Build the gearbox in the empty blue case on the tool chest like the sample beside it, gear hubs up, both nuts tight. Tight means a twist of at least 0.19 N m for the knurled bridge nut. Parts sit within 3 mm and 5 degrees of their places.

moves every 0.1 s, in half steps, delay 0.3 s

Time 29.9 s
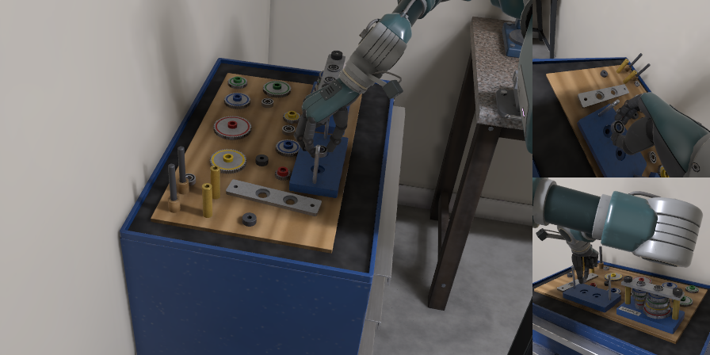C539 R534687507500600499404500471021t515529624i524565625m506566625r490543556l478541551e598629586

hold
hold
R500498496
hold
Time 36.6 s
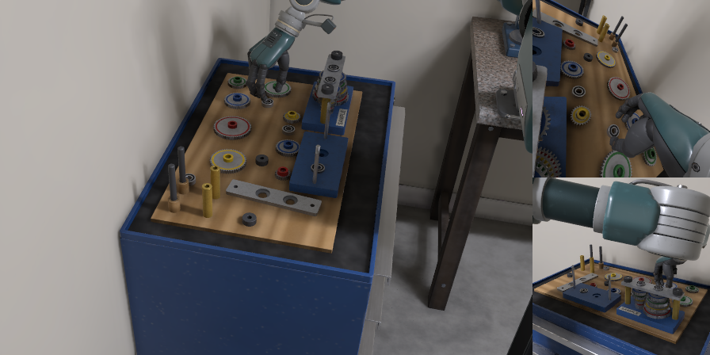C539 R508695573500600499423499436035t515522624i524572625m506572625r490540566l479539560e603624589

R502500498
R500512498
R498524496
R498528496
R500524496t500503500i500497500m500498500
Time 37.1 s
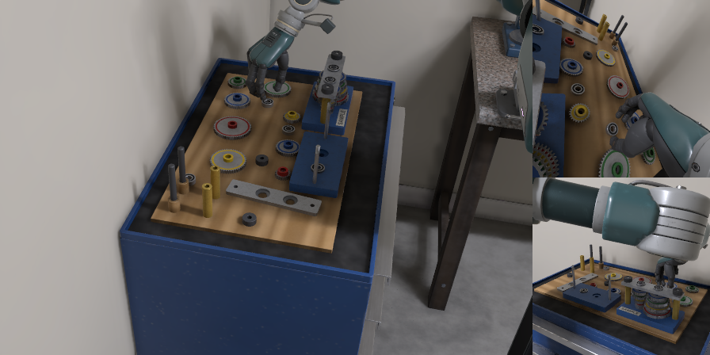C539 R507695574499600500423499436035t515522624i524572625m506572625r490540566l479539560e603624588

R500514496500500502500t500505500i500495500m500495500
R502506496t500505500
Rt500505500i500495500m500495500
Rt500504500i500495500m500495500
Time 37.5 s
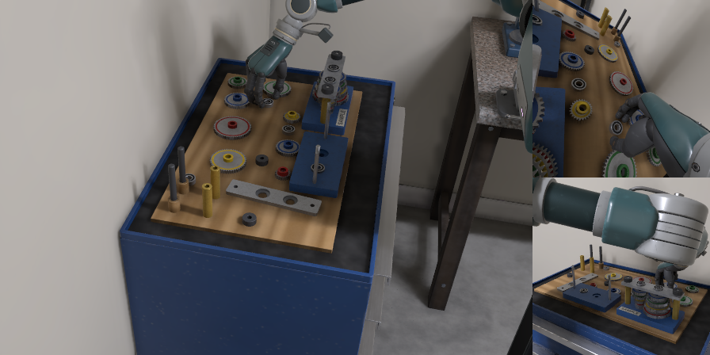C539 R507701573499600500423499436032t515523624i524570625m506571625r490540566l479539560e601627587

Rt500501500i499499500m499500500
Rt501505498i499498499m500499499l500501499
Rt501510497i499496498m500498498r500500497l501500497
R502496498t501513496i499494498m500495498
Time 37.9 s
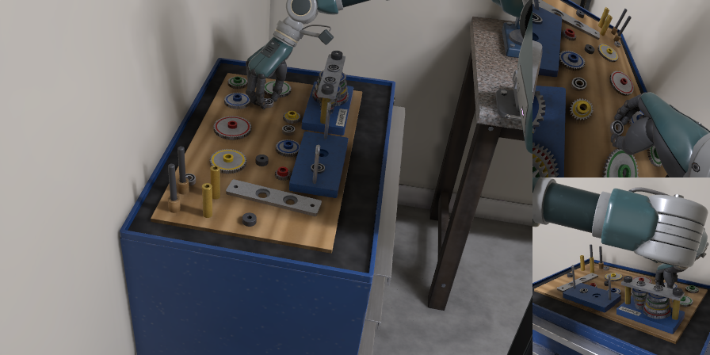C539 R507701573499600499423499436023t515527625i524565626m506565625r490540566l479539560e601627587

R502488496t501511497l501500497
R505476492i499493499r500500497l501500497
R511460479e511478509
R521450461r500500497l500500498e521472511
